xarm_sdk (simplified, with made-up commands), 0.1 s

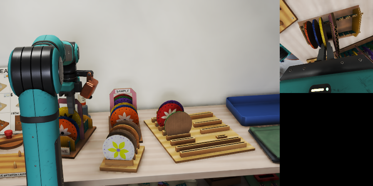R 672 -16 144, 0 0 -100, 97 -26 0, 5. Camera -861 -190 716, 95 -6 -32, -7 -100 -3
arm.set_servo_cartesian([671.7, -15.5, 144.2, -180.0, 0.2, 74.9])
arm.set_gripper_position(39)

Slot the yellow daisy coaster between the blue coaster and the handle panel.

arm.set_servo_cartesian([671.1, -15.2, 135.9, -180.0, 0.2, 74.9])
arm.set_gripper_position(0)
